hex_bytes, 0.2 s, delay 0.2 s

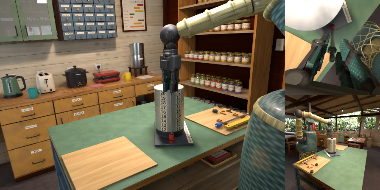R 116 236 932, 0 100 0, 72 1 -70, 24. Camera 529, -2 27 96, 100 6 0

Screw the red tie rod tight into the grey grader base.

8058038028027F42E4C8E
